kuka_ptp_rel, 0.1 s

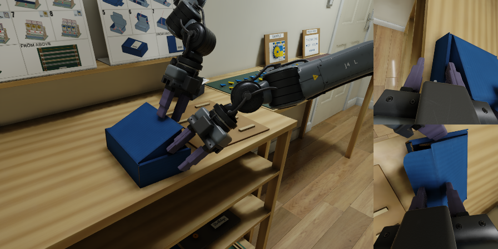R joints 37 20 -63 82 -45 -64 18, 529 -66 126, 43 -3 -90, 90 -6 44, 40. L joints 20 15 -46 69 -8 -28 64, 584 51 73, 63 -34 -69, -6 -92 40, 45. Torso joints 689. Base. Camera 913 476 423, -57 -69 -44, -78 62 3

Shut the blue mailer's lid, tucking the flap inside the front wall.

R: PTP_REL {A1 0.40, A2 -0.21, A3 -0.38, A4 -0.95, A5 0.61, A6 0.62, A7 -0.46}
R: GRIP(40.0)
L: GRIP(44.0)
